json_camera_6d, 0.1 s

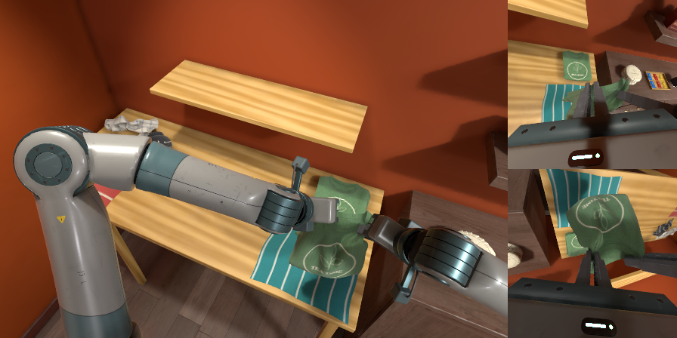R 263 148 730, -12 6 99, -83 -55 -7, 8. L 176 94 746, 53 10 84, 84 0 -54, 8. Base. Camera 983, 2 -67 -74
{"right": {"position": [0.263, 0.148, 0.730], "rotation": [-0.544, 0.832, -0.112, -0.831, -0.552, -0.066], "gripper": 0.008}, "left": {"position": [0.176, 0.094, 0.746], "rotation": [0.058, -0.995, 0.084, 0.844, 0.004, -0.536], "gripper": 0.008}, "base": [0.000, 0.000, 0.000]}

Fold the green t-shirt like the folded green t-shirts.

{"right": {"position": [0.272, 0.132, 0.763], "rotation": [-0.550, 0.832, -0.077, -0.830, -0.554, -0.062], "gripper": 0.008}, "left": {"position": [0.184, 0.077, 0.779], "rotation": [0.052, -0.996, 0.071, 0.844, 0.005, -0.537], "gripper": 0.007}, "base": [0.000, 0.000, 0.000]}
